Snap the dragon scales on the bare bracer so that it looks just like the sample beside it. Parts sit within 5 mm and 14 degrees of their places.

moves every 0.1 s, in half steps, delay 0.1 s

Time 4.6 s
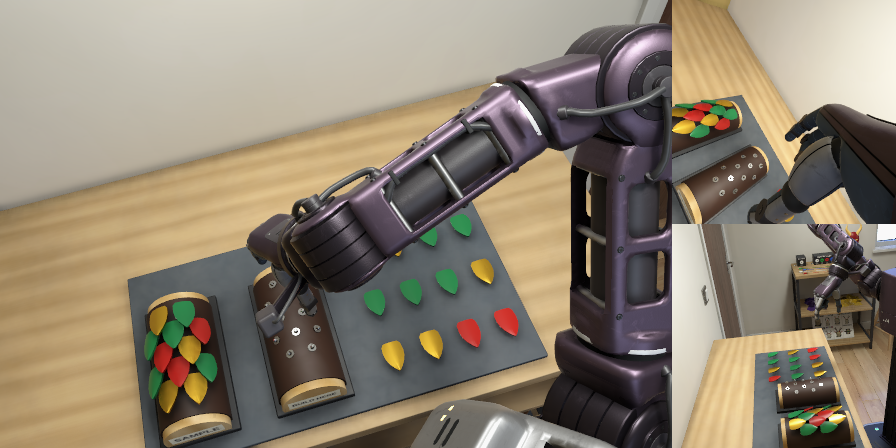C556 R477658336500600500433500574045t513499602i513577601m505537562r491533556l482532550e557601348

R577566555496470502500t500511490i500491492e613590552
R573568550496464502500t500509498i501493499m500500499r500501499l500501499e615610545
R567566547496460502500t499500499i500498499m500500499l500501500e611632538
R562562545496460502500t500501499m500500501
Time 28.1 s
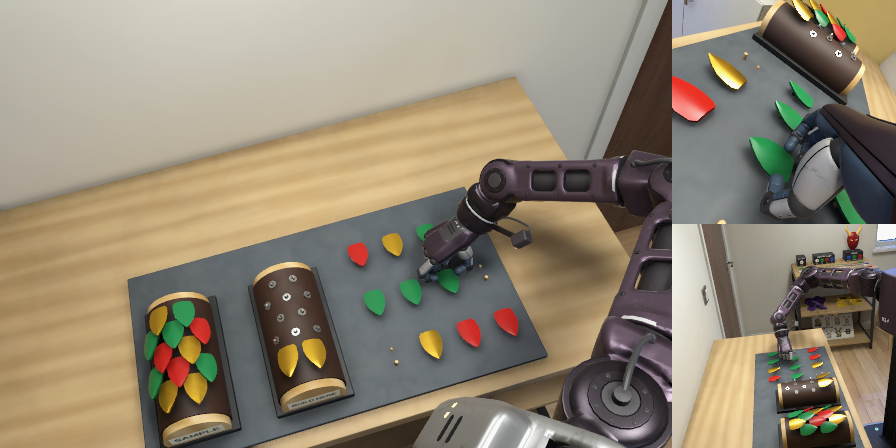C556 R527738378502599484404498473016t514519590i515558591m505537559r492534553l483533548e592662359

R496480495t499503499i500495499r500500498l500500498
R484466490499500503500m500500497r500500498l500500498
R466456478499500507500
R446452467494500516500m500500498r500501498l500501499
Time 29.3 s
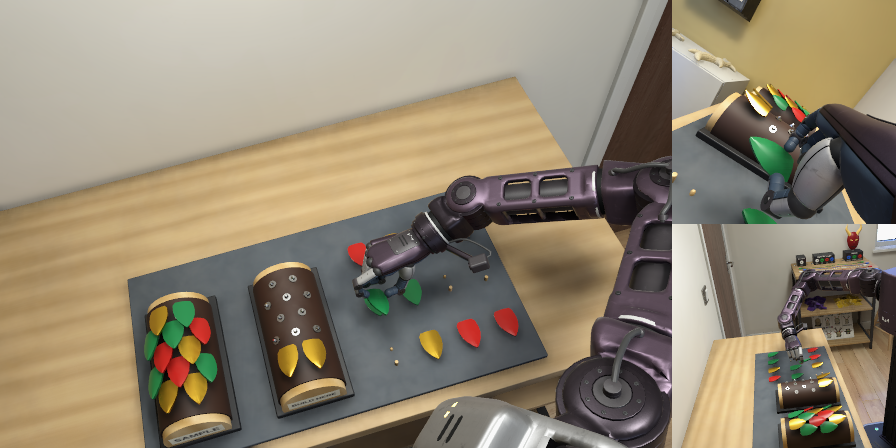C556 R493719358458584467417449476016t514519591i514558592m505537555r492535548l482535544e587668362

R420486453493500519500e463546510
R432496460496500511500e462540508
R450508472e467538504
R471512484
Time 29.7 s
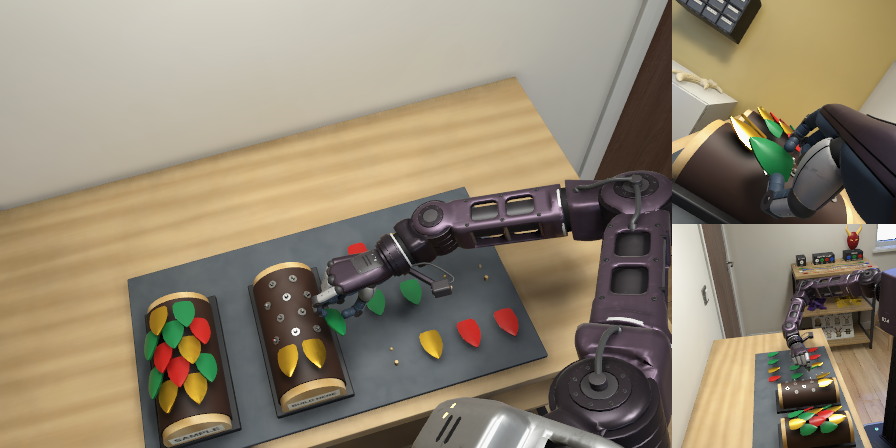C556 R479718350450579464423441478016t514519591i514558592m505537555r492535548l482535544e580676363

R487508495
hold
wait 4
R501500497
hold
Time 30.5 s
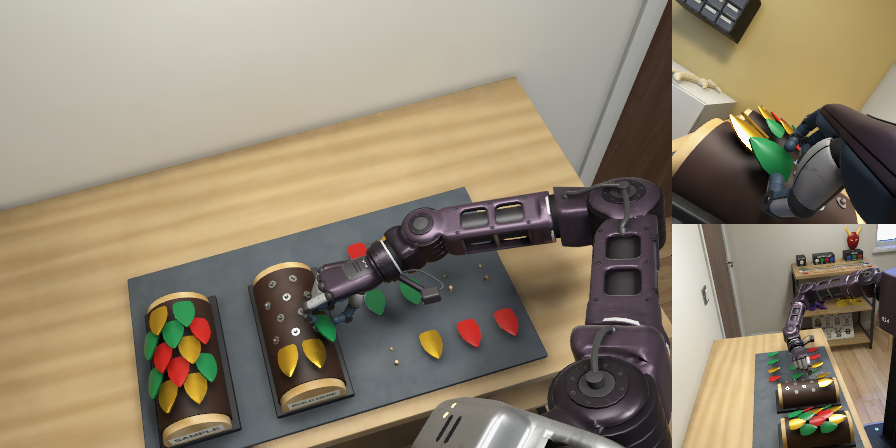C556 R478719350450579464423441478016t514519591i514558592m505537555r492535548l482535544e578678363

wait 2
R498504496500502500500
R495508494
R493510494500502500500e498514496
R491510495e498516496
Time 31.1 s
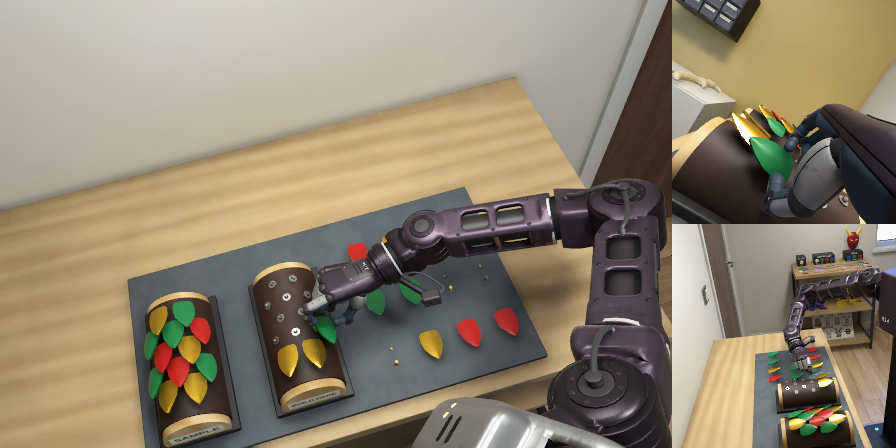C556 R477720349450579464422441479016t514519591i514558592m505537555r492535548l482535544e578679363

R491514495e494518496
R489514496e492516497
R489516494e492516497
R484520494t498502499e489520496
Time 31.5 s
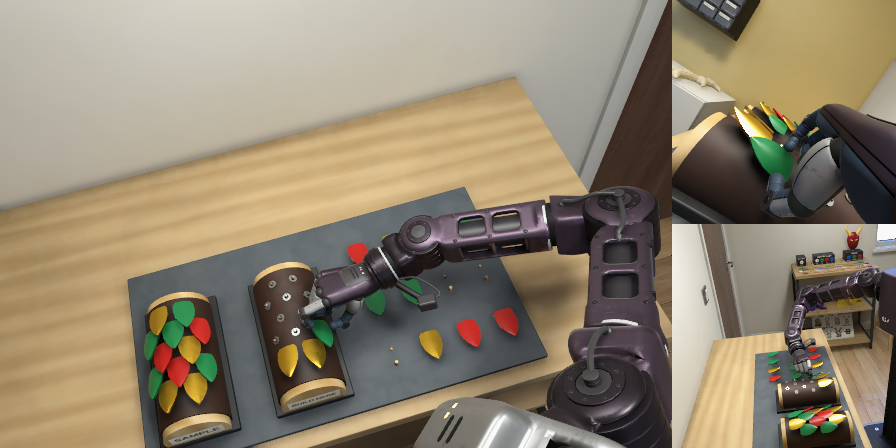C556 R476722349449578465423440479016t514519590i514558591m505537555r492535548l482535544e577682362

R484522494501500497500e489522496
R482522495t500502500e491520495
R482522495
R485520496
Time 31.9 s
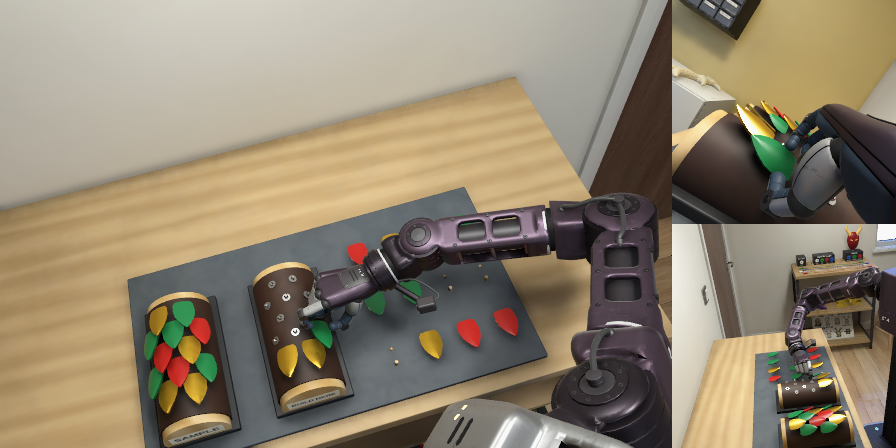C556 R476722349449579465423441479016t515520589i514559589m505537555r492535548l482535544e576684362

R491512495
R497502497
R502496499
R504492500e513502494
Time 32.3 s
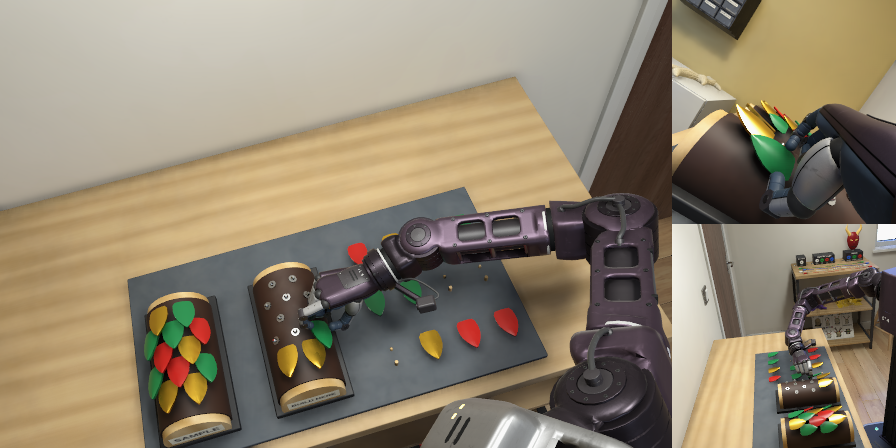C556 R476722349450579465422441478016t515519590i514559591m505537555r492535548l482535544e577683362

R504494498
hold
hold
Rt500502499i501498499
R501498497t500499500i500500499
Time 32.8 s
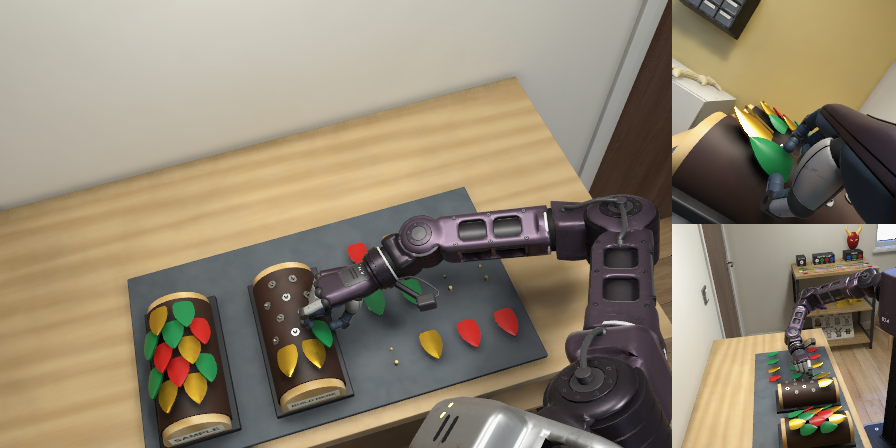C556 R476721349450579465422441479016t514519591i514558592m505537555r492535548l482535544e578684361

Rt500498500i500502500e505506496
R504494498t499495500i499504500
R512486501t499494500i499508500m500500502r500500502l500500501
R524476505m500500505r500500503l500499503
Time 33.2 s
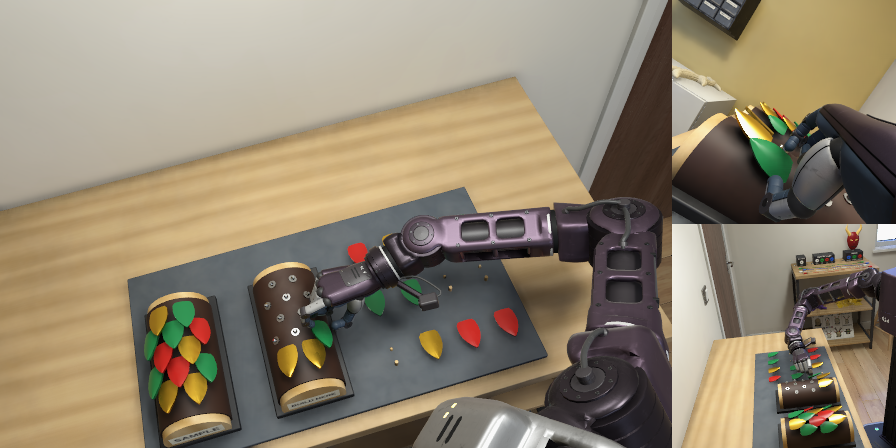C556 R478720349450579465422441479022t514515591i514562592m505537555r492535549l482535544e580684361

R552474508502500495500m500500505r500500503
R579480510504500489500m500500505r500500503l501498504
R600490512507500481500
R606500512509500472500m500500502
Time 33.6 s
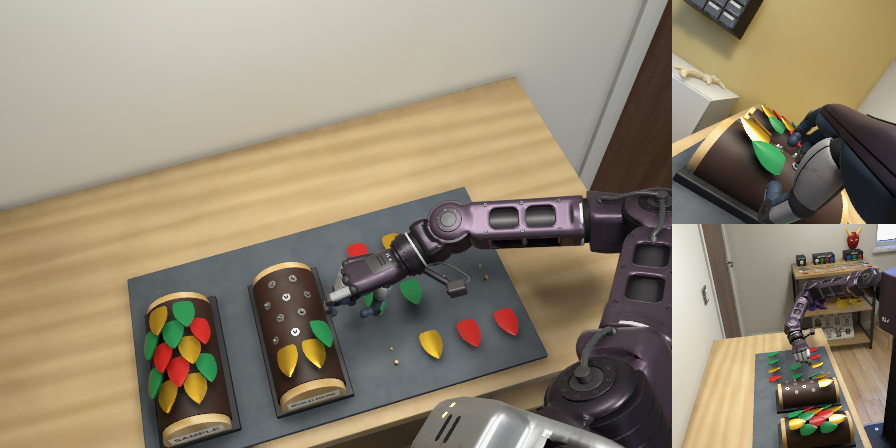C556 R493716352456583467418448477026t513513591i513566592m505537561r492535553l482533548e591675358

R603506511511500466500r500500502l500500502
R602512511512500464500m500500501
R603518511514498463500
R603522511514498463500r500499501
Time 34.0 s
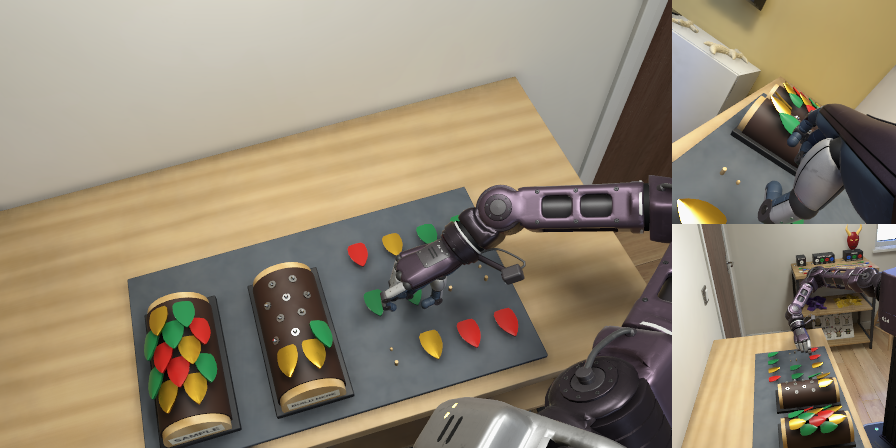C556 R515719355477594475408471474026t513513591i513566592m505537562r492535554l482533550e603662351

R602526511512500464500
R602530511510500469500
R599534510507498477500
R594538510504498485500
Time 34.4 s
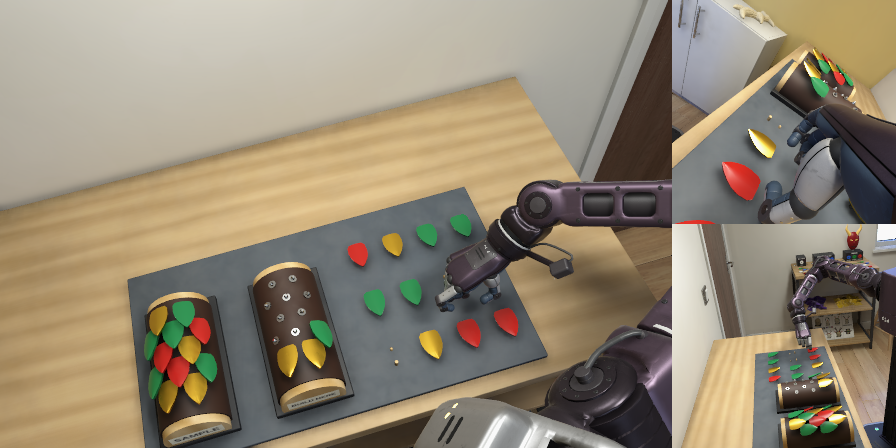C556 R537725357498598483404493472026t513512591i513566592m505537562r492534555l482533550e610653345

R571540507503500492500
R544538504
R519524503
hold
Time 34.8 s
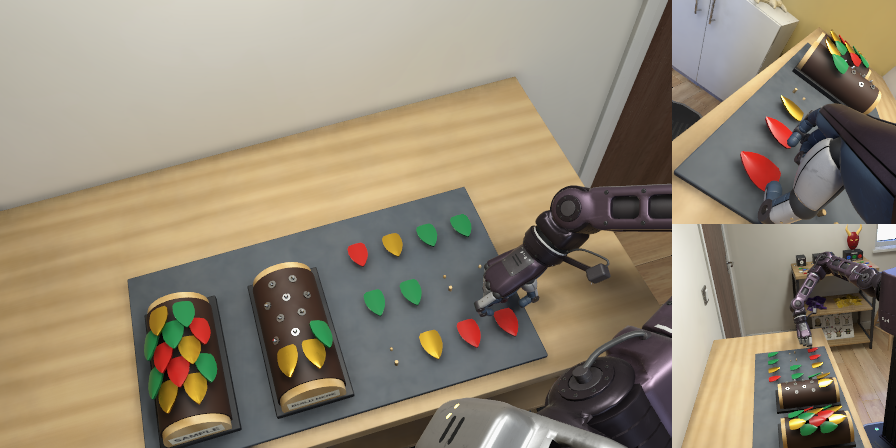C556 R548732359501599484404496472026t513512591i513566592m505537562r492534555l482533550e611651343

hold
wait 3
R496500500
hold
hold
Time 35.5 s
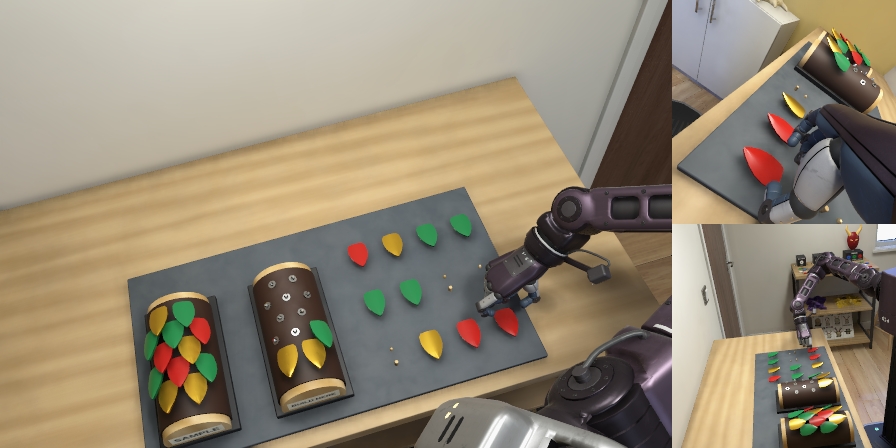C556 R548732359501599484404496472026t513512591i513566592m505537562r492534555l482533550e611651343

hold
R499512498
R499524498501502497500
R497530499
R497526499
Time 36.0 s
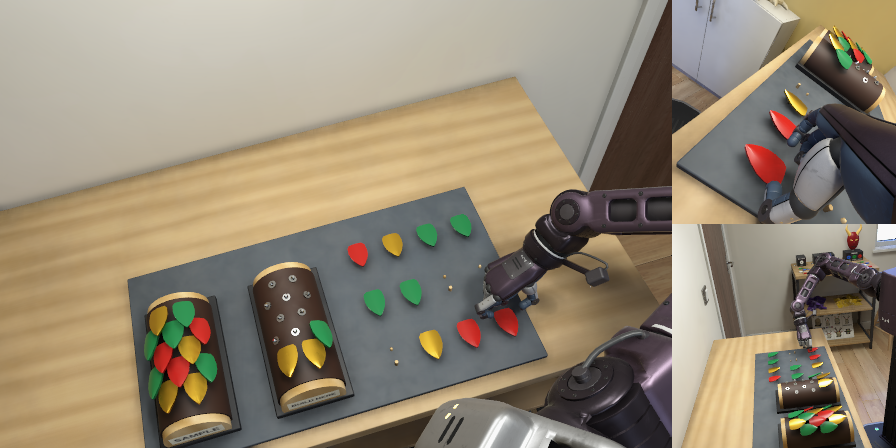C556 R548736359502599484404497473026t513512591i513566592m505537562r492534555l482533550e610653344

R497516499
R499506498
hold
hold
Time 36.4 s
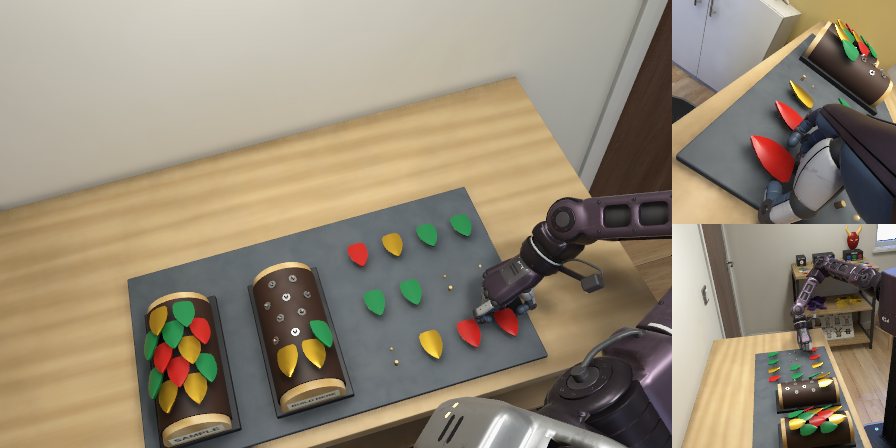C556 R548739359502599484404498473026t513512591i513566592m505537562r492534555l482533550e610654345

hold
Rt500505500i500495500
hold
Ri500495500
Ri500495500
Ri500495500
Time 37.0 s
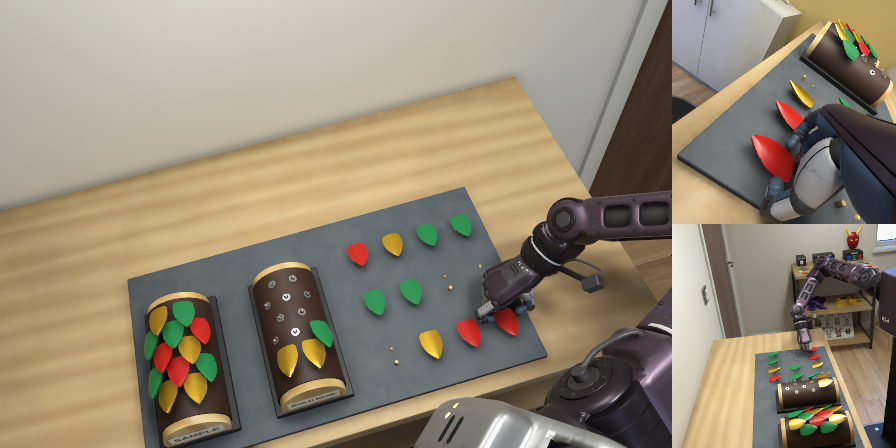C556 R548739359502599484404498473019t513517591i514561592m505537562r492534555l482533550e610654345

Rt500497500i501495500
Ri500499500
Rt500502499i500498499m500500499l500500499
Rt500505499i500496498m500500497r500500497l500500498
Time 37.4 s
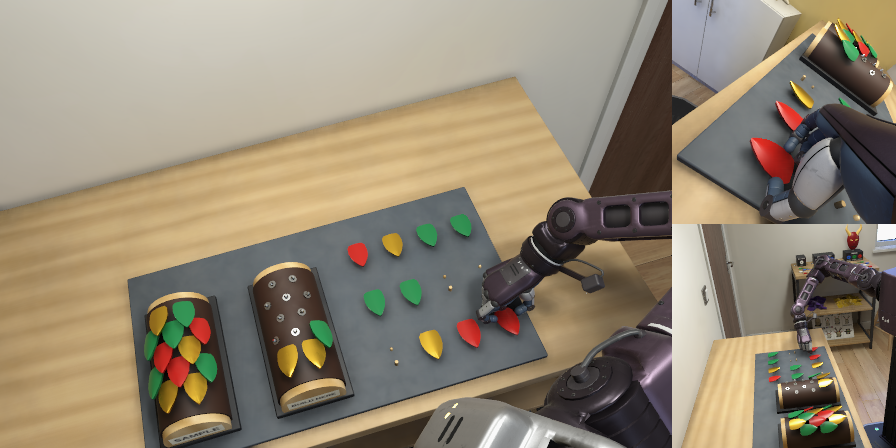C556 R548739359502599484404498473020t513515591i514558592m505537562r492534555l482533550e610654345

Ri501496498l501500498
Rt501505499i501495499m500500497l501500498
Rm500500497r500500498l501500498
R497492499r500500498l500500498
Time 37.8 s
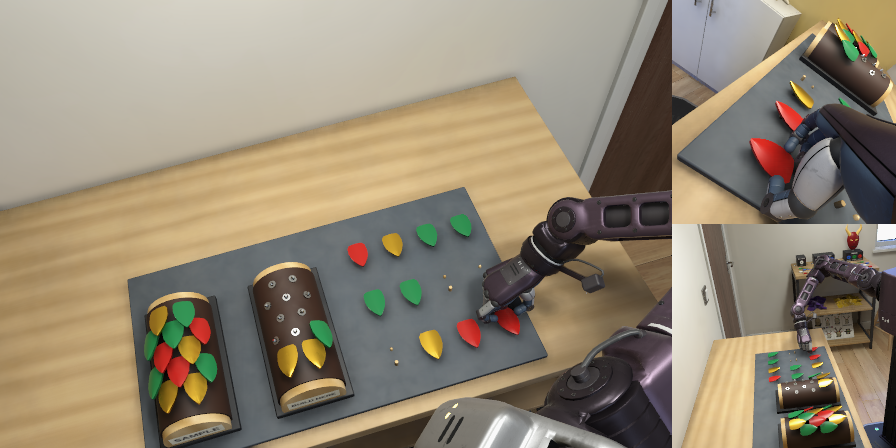C556 R548738359502599484404498473017t514518591i514558592m505537559r492534552l483533548e610654345

R496480500t500503499m500500497r500500498l500500498
R483466497r500500498l500500498
R464454492
R440450489499500498500m500501498r499501498l500501499
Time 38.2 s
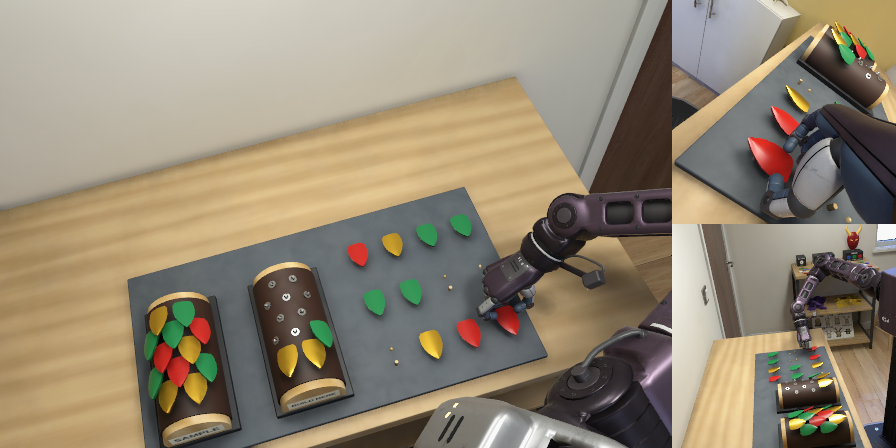C556 R546734359502599484404498473016t514519591i514558592m505537556r492534550l482533545e610653344

R418448489
R404452486497500499500
R399456484
R396462483497500499500t499502499l500501499
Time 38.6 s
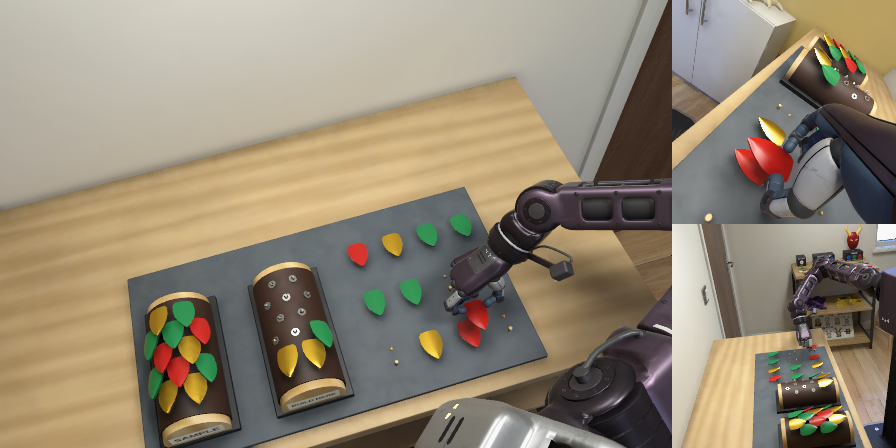C556 R530724356503599484404499473016t514519591i514558592m505538554r491535549l482534545e605659350

R394464484497500499500
R393466482497500499500e424552550
R393470482497502499500e418542548
R393474482497502499500
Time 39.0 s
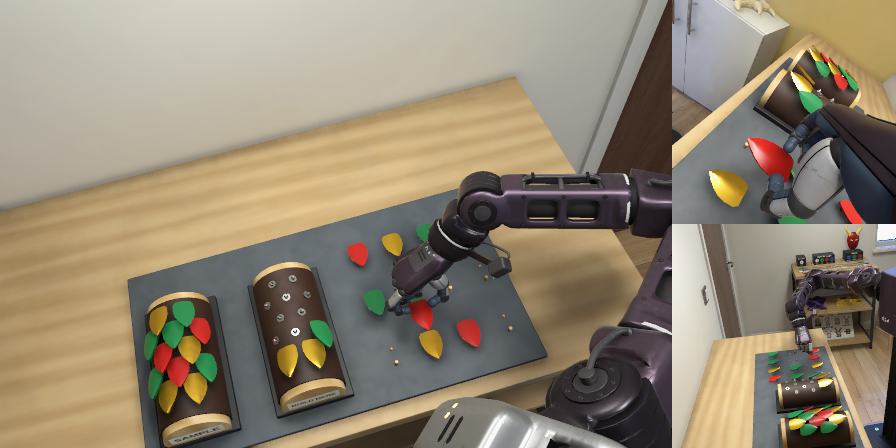C556 R508716353504598482404499472016t514519591i514558592m505538554r491535548l482535544e590670360

R393476482
R393480482499500498500
R391484481499500498500
R395492481
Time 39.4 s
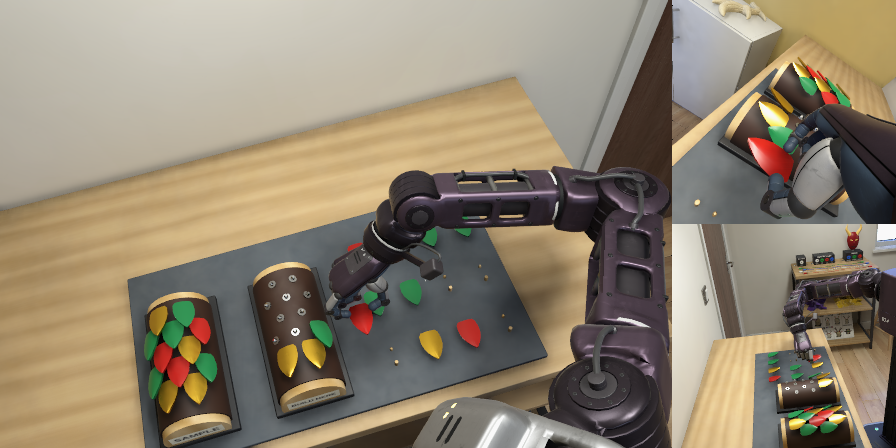C556 R486712350506598480404500473016t514519591i514558592m505538554r491535548l482535544e568677367

R408502485
R431514487
R458524490
R482524495
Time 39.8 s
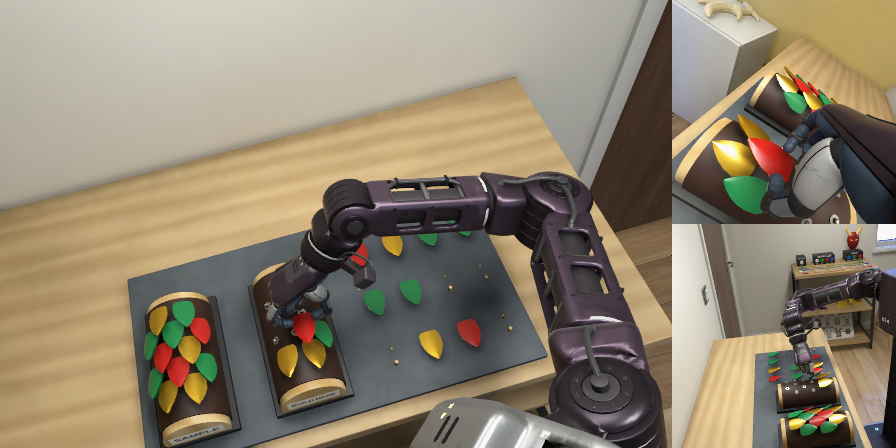C556 R469713347506598480404501473016t514519591i514558592m505538554r491535548l482535544e553680367

R495514498
hold
hold
hold
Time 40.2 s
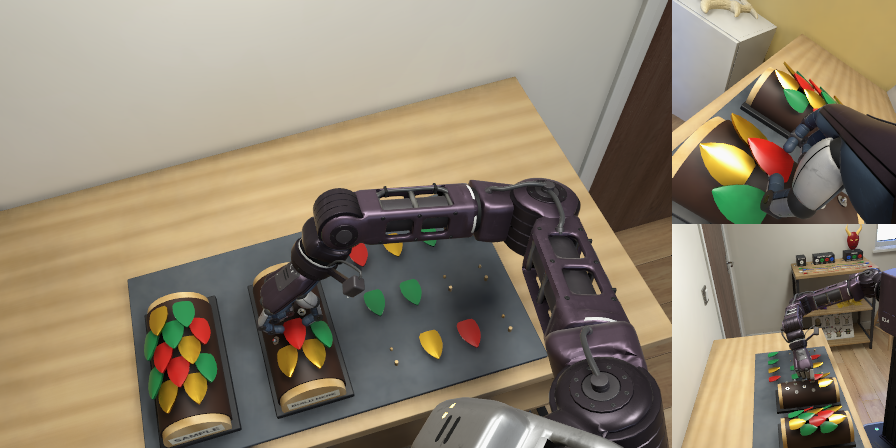C556 R468716347506598480404500473016t514519591i514558592m505538554r491535548l482535544e552681367

hold
hold
R503498497
hold
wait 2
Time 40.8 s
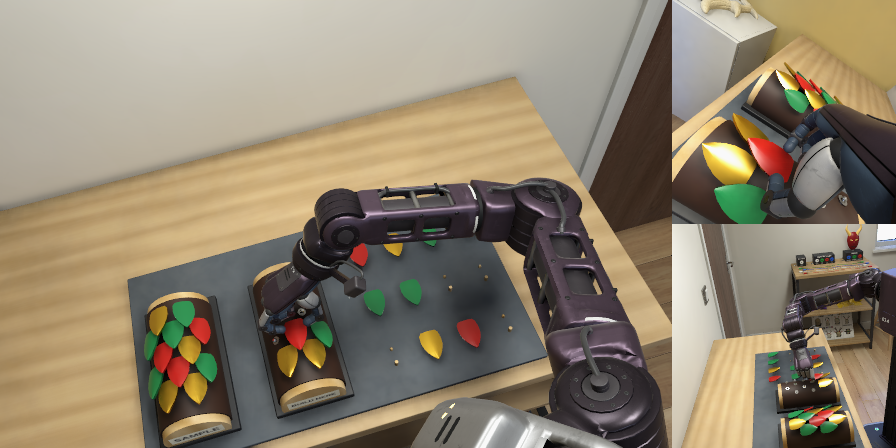C556 R468716347506598480404500473016t514519591i514558592m505538554r491535548l482535544e553681367

R498504496
R498510495
R498512495
R498512496
R499514498
